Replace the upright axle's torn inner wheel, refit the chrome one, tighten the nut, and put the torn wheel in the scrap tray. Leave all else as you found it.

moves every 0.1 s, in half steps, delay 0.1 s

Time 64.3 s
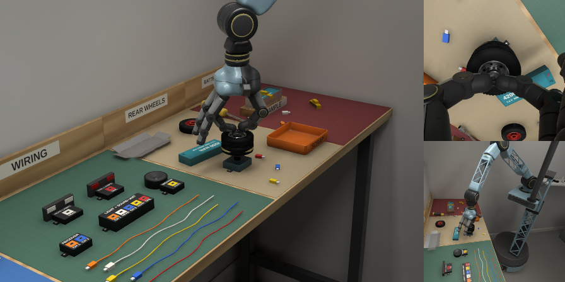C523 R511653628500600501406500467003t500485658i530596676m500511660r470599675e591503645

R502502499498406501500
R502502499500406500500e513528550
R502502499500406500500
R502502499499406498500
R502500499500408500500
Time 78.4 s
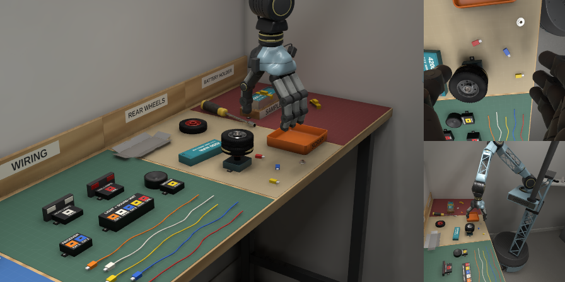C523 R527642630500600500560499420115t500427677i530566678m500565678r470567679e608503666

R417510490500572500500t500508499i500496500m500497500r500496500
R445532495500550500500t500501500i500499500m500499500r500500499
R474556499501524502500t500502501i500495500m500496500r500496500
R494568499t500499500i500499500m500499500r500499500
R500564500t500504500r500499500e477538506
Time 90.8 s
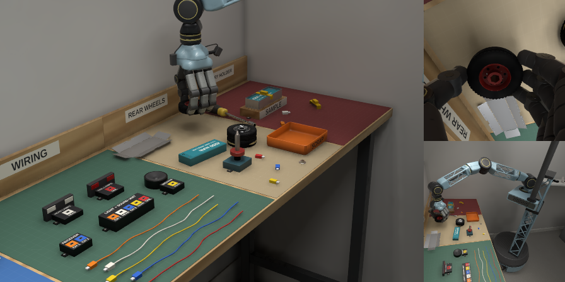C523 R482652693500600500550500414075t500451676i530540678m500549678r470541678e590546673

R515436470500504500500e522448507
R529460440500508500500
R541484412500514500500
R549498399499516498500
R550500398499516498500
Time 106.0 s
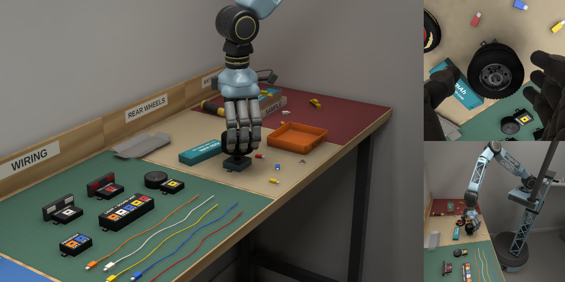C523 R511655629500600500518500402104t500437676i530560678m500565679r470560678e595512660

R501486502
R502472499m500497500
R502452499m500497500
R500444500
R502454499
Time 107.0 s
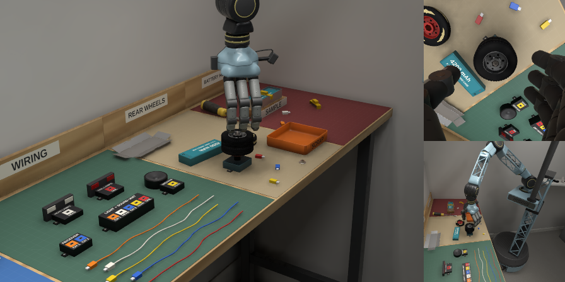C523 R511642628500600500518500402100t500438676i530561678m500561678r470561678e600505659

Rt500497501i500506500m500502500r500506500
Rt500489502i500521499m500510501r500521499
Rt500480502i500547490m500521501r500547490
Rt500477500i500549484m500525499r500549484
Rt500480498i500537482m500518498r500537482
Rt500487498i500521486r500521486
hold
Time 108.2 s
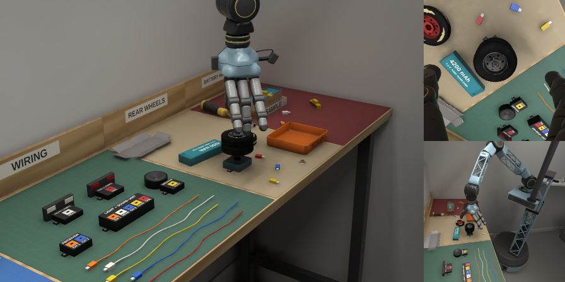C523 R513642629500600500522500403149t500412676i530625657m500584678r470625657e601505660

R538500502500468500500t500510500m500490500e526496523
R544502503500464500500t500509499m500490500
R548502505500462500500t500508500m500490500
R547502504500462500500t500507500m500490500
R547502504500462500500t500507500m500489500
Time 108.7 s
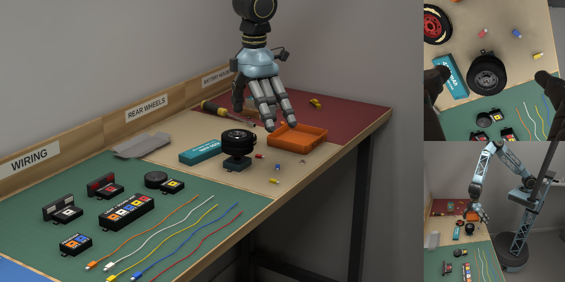C523 R524643630500600500553500415120t500425677i530625657m500568678r470625657e608503665

R545502505499462498500t500507499m500489500
R545502505499462498500t500507499m500489500
R547504504500462500500t500508500m500489500
R547502504500462500500t500508500m500489500
R547502504500462500500t500509500m500488495
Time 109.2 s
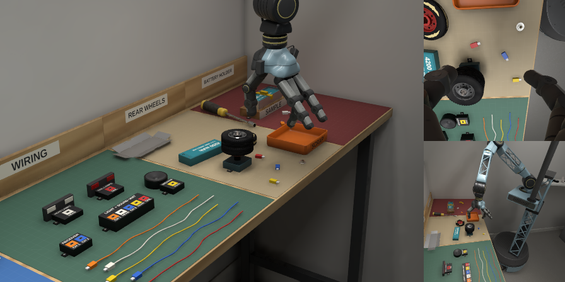C523 R537644631500600500580500440092t500436676i530625657m500551678r470625657e616501671

R546502506500462500500t500510500m500488490
R547502504499462498500t500510500m500489485e533502526
R547502504499462498500t500509500m500490487e531504527
R545504505500462500500t500509498m500491492e531502522
R542508504500464500500t500510493m500491497
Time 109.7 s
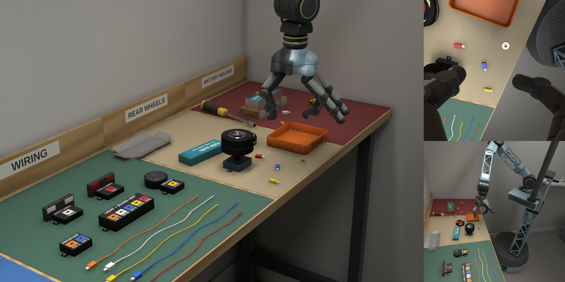C523 R549644632500600500596500472060t500449676i530625657m500532661r470625657e625500676

R533522501499474498500t500511488m500490499
R520540501499484498500t500511485m500489500
R510556500t500510488m500489500
R503564500500498500500t500509493m500495500
R500566500t500507498m500495500
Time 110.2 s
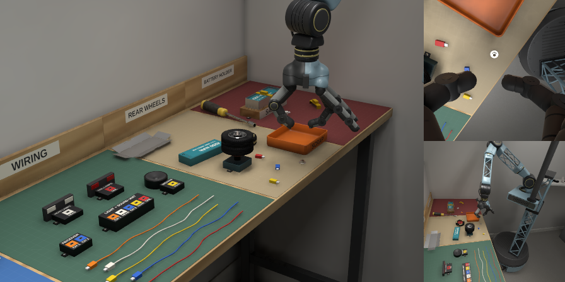C523 R554656632500600500599500486028t500466658i530625657m500518660r470625657e623507680

R500564500t500506500
R502550499t500505501
R503532500t500507500e485524506
R500516500t500509500
Rt500506500
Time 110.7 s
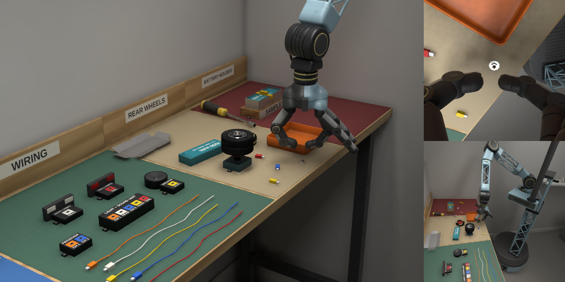C523 R554668632500600500599500486016t500476658i530625657m500515660r470625657e617515681

R500500500t500505500
Rt500505500
Rt500501498i500499501m500497498r500499501
Rt500500499i500501500m500500499r500500499
Rt500502500m500501500r500500499
R500506500500498500500r500501499
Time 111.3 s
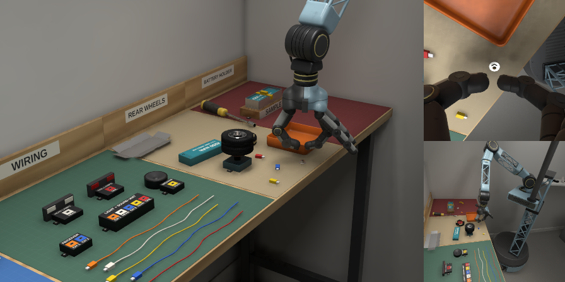C523 R554668632500600500599500486010t500480657i530625657m500514659r470624657e616515681

R500518500500496500500
R503530500500494500500
R503536500500494500500
R503530500
R500522500
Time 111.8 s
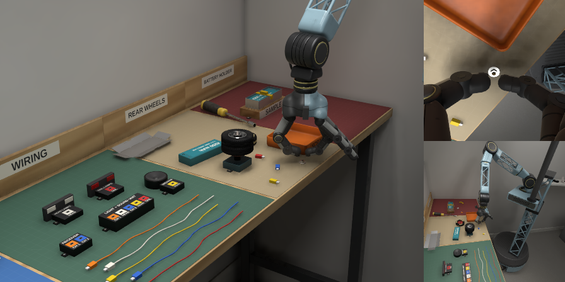C523 R554675633500600500600500490009t500483658i530624658m500515660r470625656e613520682

R500512500
hold
hold
Rt500502500i500501499m500498500
Rt500505500m500495500
R502500499
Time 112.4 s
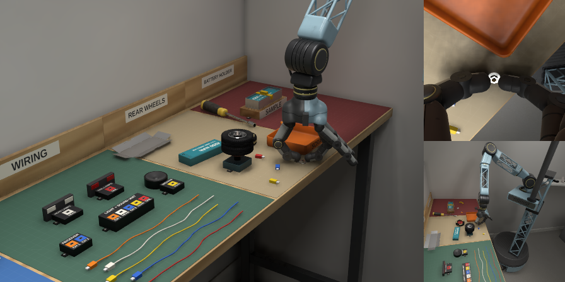C523 R554677633500600500600500490007t500484658i530624658m500514660r470625656e612521682

Rt500505500m500495500
Rt500500499m500499499
Rt500501498i500499500m500496497r500497503
Rt500503497i500496504m500493496r500493506
Rt500504497i500492506m500492496r500493506
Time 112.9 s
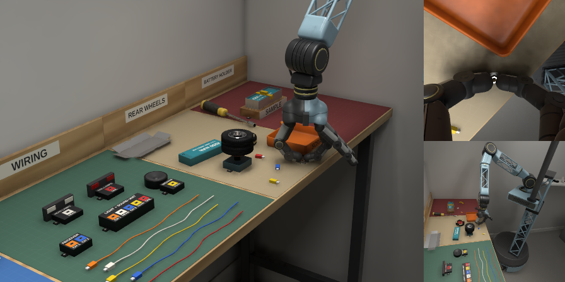C523 R554677633500600500600500490003t500486658i530621660m500512660r470624658e612521682

Ri500492506r500492506
Rt500505497i500492506r500492506
Ri500492505r500492506
Ri500492505r500492505
Ri500494504r500492505
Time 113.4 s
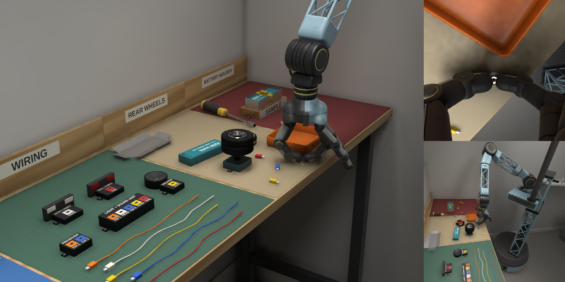C523 R554677633500600500600500490003t500486658i530608670m500512660r470611667e612521682

R500498500i500493504r500492505
R500492500i500495503r500492505
R500484500i500497501r500492504
R500476500i500498501
R500464500e520478501
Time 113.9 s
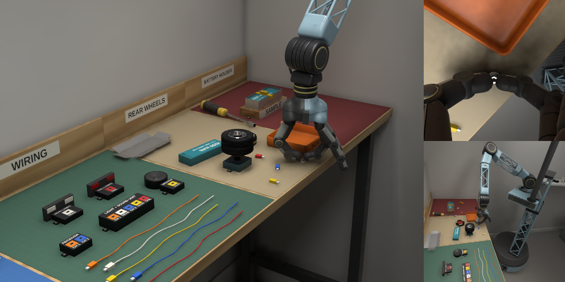C523 R554674633500600500600500490003t500486658i530601674m500512660r470599675e614518681

R500442500i500497501r500497501e530464498
R501424502e537450493
R500416500e541446493
R499418498i500497501e540450491
R496422501e539454489
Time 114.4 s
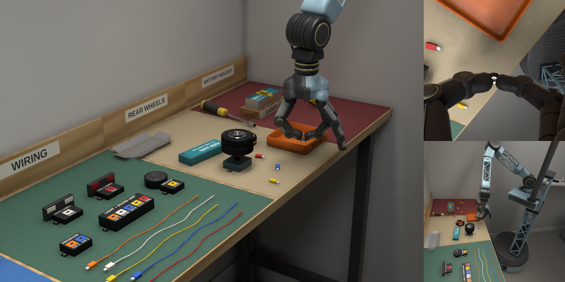C523 R554656633500600500600500490003t500486658i530597675m500512660r470595676e623506680

R484432499500498500500e525468490
R455460495e493498493
R425486492499498498500e461524493
R409498489e445538492
R407500490500498500500e441538490
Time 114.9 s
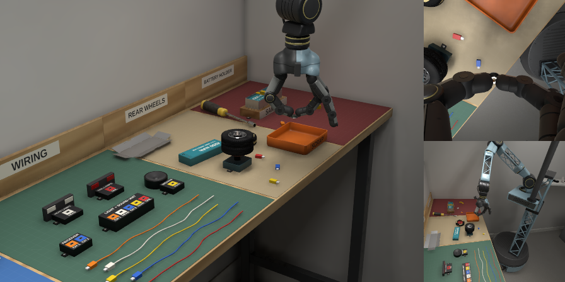C523 R543645631501600499600499492003t500486658i530595676m500512660r470595676e620506677

R410500490501498502500e442538487
R410502490501498502500e444538483
R409500489501496502500e445540481
R417502490
R444512493
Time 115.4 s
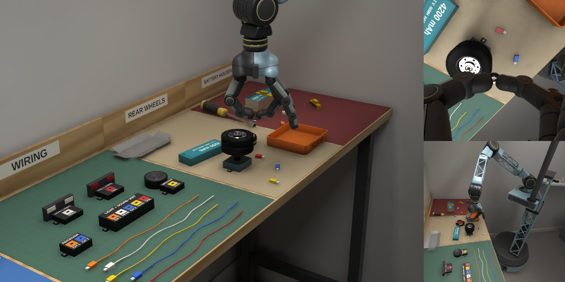C523 R518645629501600500600499495003t500486658i530595676m500512660r470595676e604517673

R469524498
R490524500
R500518500
R503508500
hold
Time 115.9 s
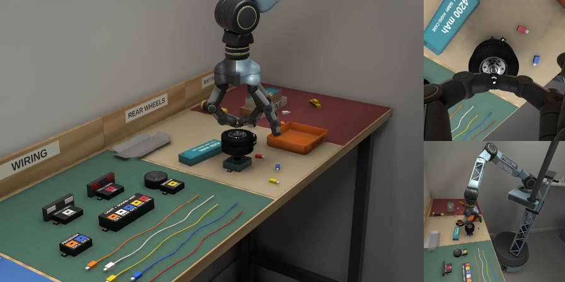C523 R512650628500600500600500494003t500486658i530595676m500512660r470595676e600521672

R500500500
hold
hold
R501504502
R500508503
R500510503
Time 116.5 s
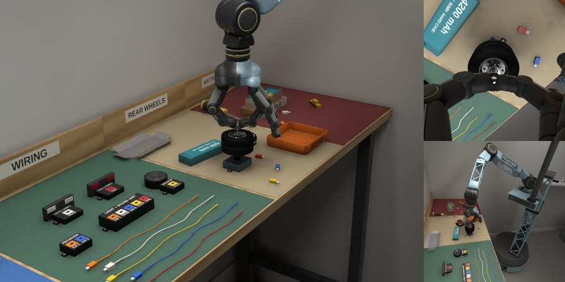C523 R512651628500600500600500494003t500486658i530595676m500512660r470595676e600522672

R500510500
R500508500
R500508500
hold
hold
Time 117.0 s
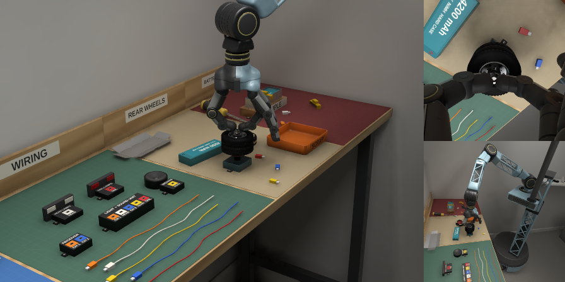C523 R512653628500600500600500494003t500486658i530595676m500512660r470595676e600523672

hold
R500500500500536500500
R500500500500574500500
R500500500500588500500e493474476
R500500500500588500500
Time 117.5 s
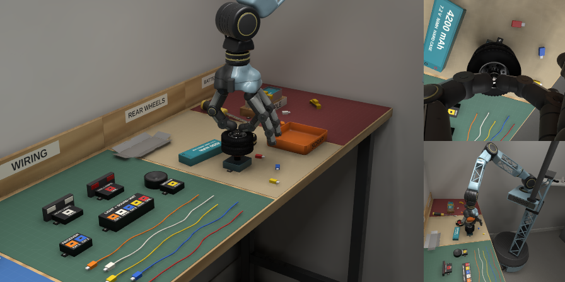C523 R512653628500600500589500453003t500486658i530595676m500512660r470595676e599519668

R497500500500590500500
R497500500502590499500
R497500500500592500500e488476469
R497500500500592500500
R498500501500592500500
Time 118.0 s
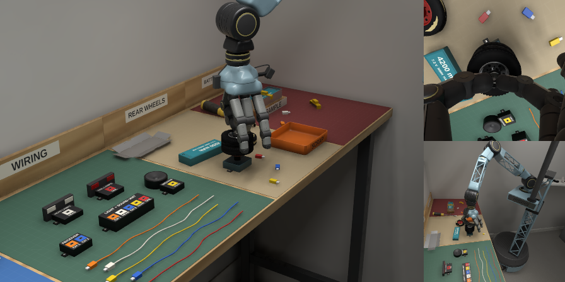C523 R512653628500600500524500403003t500486658i530595676m500512660r470595676e596511660

R497500502500592500500
R497500502500594500500
R497500502500596500500
R497502502502596499500
R498502504502598499500
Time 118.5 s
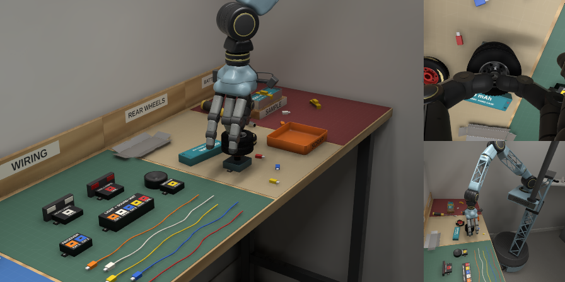C523 R511653628500600500441500420003t500486658i530595676m500512660r470595676e592504648

R498502504500600500500e488482459
R498500504500600500500
R498500504500600500500
R500502503502600499500
R500502503502602499500
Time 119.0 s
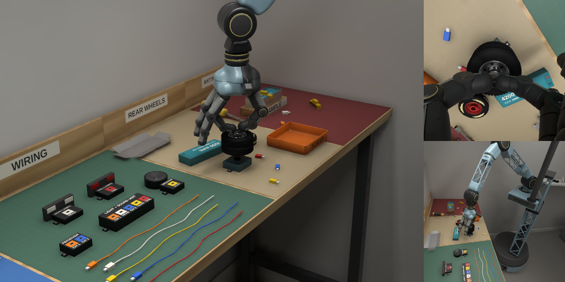C523 R511653628500600500400500500003t500486658i530595676m500512660r470595676e589499636

R500502503501604502500
R501502504501604502500
R501502504500604500500
R501502504502606499500
R501502504502608499500
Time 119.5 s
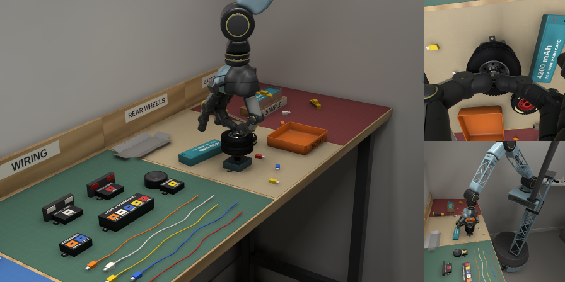C523 R511653628500600500444500583003t500485658i530595676m500511660r470595676e586496622

R501502504502608499500
R501502504500610500500e487498450
R500502503503610500500
R500502503503610500500
R500502503502608499500
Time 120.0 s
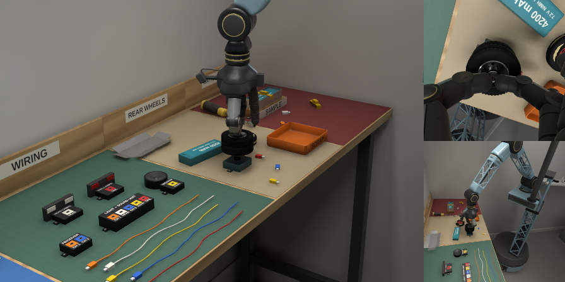C523 R512653628500600500541500591003t500485658i530595676m500511660r470595676e582495607

R500502503500608500500
R500502503502610499500e489508449
R500502503502608499500
R500502503502606499500
R500502503502586499500
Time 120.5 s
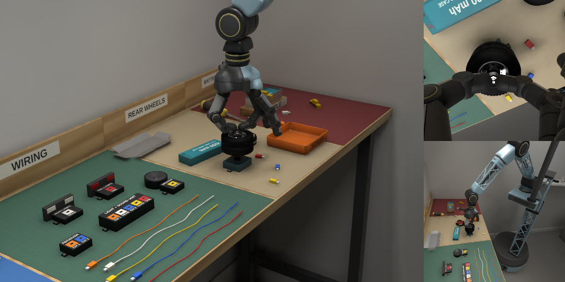C523 R512653628500600499599500514003t500485658i530595676m500511660r470595676e579497594

R500502503503544500500
R501502504501512502500
hold
hold
Rt500503499m500496498
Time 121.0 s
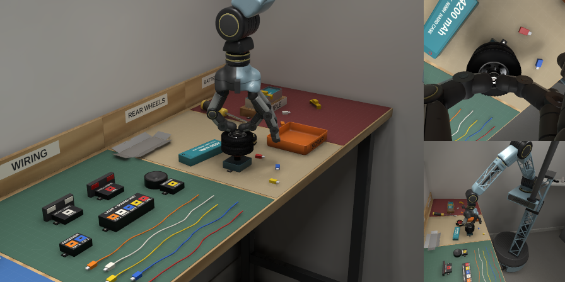C523 R511653628500600500600500495003t500485658i530595676m500512660r470595676e579498590

Rt500501500m500499500
Rt500499500m500501500
hold
Rt500498500m500502500
Rt500498500
Rt500497500m500502500
Rt500499500i500508496r500508496
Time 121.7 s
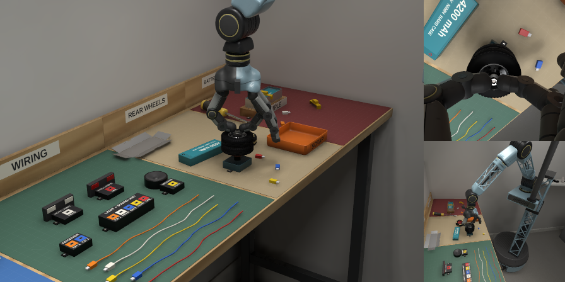C523 R511653629500600500600500495007t500483658i530595676m500514660r470595676e579498591

R500498500500480500500i500510495r500510495
R500496500499440498500
R500494500499408498500i500509495r500509495
R501494502500394500500i500513492r500513492
R500496500498392501500i500514490r500514491
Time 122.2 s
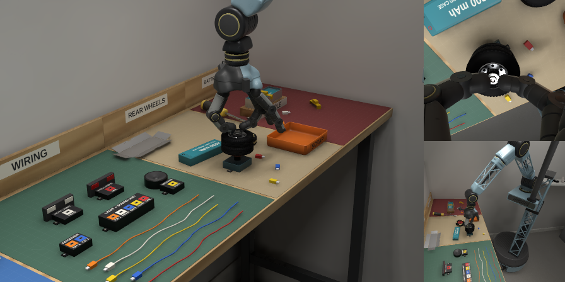C523 R511653629500600500586499552008t500483658i530610668m500514660r470610668e581496599

R502498499498392501500i500513491r500513491
R500500500498392501500i500509493r500508493
R500498500500392500500r500504496
R500498500500392500500i500502498r500505496
R500498500497392500500r500503497
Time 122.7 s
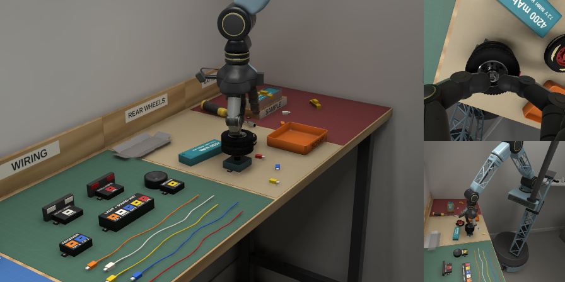C523 R511652628500600501500499600008t500483658i530624658m500515660r470621661e584494613

R500500500497394500500i500501499r500505496
R500500500498394501500r500502498
R500500497500396500500
R500500500500396500500
R500500500498396501500
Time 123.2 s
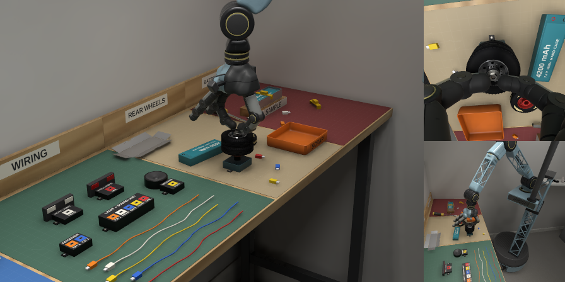C523 R511652628500600501416500554008t500483658i530625657m500515660r470625657e587496627

R500500500497398500500e516516560
R500498497500400500500
R500498497500400500500
R502500499500402500500
R501500502500402500500
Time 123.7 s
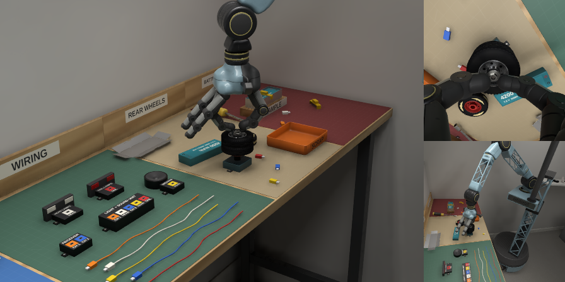C523 R511652628500600500407500463008t500483658i530625657m500515660r470625657e591500640

R502500499499402498500
R500500497499402498500e512528555
R500500500498404501500
R501500502498406501500
R502500499500408500500
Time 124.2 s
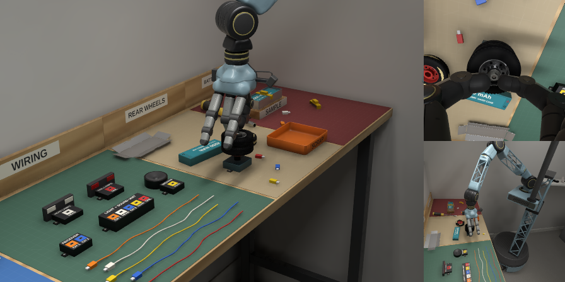C523 R511652628500600500473500404008t500483658i530625657m500515660r470625657e594507654

R502500499500410500500
R502500499500410500500
R503500500500408500500
R500502500500408500500
R500502500500410500500e509534537
